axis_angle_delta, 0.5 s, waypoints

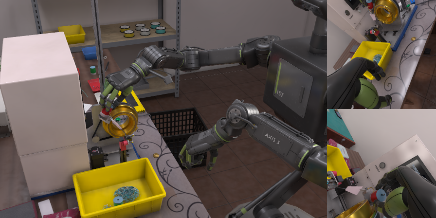R 656 -185 227, 54 -2 -84, 72 53 45, 21, tips 14 28 124, 25 63 125, 5 66 125, -10 43 56, -22 42 51. L 459 91 142, -1 0 -100, -81 58 0, 42, tips 15 -19 125, 24 -76 126, 6 -76 126, -10 -40 66, -21 -39 60. Camera 826 804 811, -29 -81 -52, -94 34 0

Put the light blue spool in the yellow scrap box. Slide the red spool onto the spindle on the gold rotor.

right position: 0.3 0.1 -0.1; rotation: 0.50 -0.86 0.14 0.1; gripper: 0.6; thumb: 0.2 0.9 -0.2; index: -0.1 -0.4 -0.1; middle: 0.0 -0.5 -0.1; ring: 0.0 -0.1 0.0; little: 0.0 0.0 0.0
left position: 0.0 0.0 0.0; gripper: 4.2; thumb: 0.0 0.0 0.0; index: 0.0 0.0 0.0; middle: 0.0 0.0 0.0; ring: 0.0 0.0 -0.1; little: 0.0 0.0 0.0
